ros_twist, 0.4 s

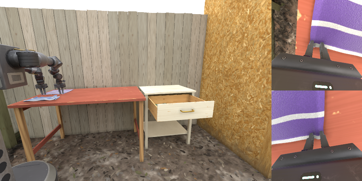R 686 -137 816, 11 -1 -99, -2 -100 0, 22. L 696 73 816, 11 0 -99, -2 -100 0, 22. Base. Camera -830 -851 1128, 97 -15 -21, -15 -99 -2

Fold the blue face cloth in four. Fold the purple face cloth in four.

right_twist: {linear: {x: -0.001, y: 0.001, z: -0.003}, angular: {x: 0.00, y: -0.01, z: 0.00}}
right_gripper: {position: 0.015}
left_twist: {linear: {x: 0.000, y: 0.000, z: 0.000}, angular: {x: 0.01, y: 0.01, z: 0.02}}
left_gripper: {position: 0.015}
cmd_vel: {linear: {x: 0.000, y: 0.000}, angular: {z: 0.000}}
